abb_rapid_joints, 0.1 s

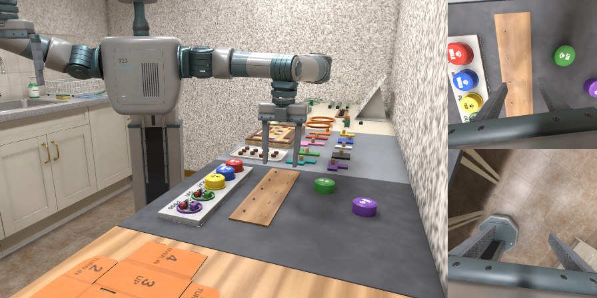R joints 128 56 -99 124 -61 97 -112, 441 -279 316, 0 0 -100, 0 -100 0, 128. L joints 79 75 -78 109 -92 92 16, 510 482 94, 0 -1 -100, 31 95 -1, 73. Torso joints 696. Base. Camera 1416 322 387, -96 0 -27, 0 100 0
T_ROB_R: MoveAbsJ [127.6,56.0,-99.4,123.6,-60.6,96.7,-112.4], vmax, fine, tool0;
T_ROB_R: g_MoveTo 128.0;
T_ROB_L: MoveAbsJ [79.1,75.2,-78.0,109.5,-91.6,91.8,16.2], vmax, fine, tool0;
T_ROB_L: g_MoveTo 73.2;
Set_torso [696.5];
Set_base [0.0,0.0,0.0];

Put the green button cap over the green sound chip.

T_ROB_R: MoveAbsJ [127.6,55.9,-99.4,123.5,-60.5,96.7,-112.4], vmax, fine, tool0;
T_ROB_L: MoveAbsJ [80.0,79.3,-80.3,101.9,-91.7,89.9,4.7], vmax, fine, tool0;
Set_torso [695.6];
Set_base [0.0,0.1,0.0];
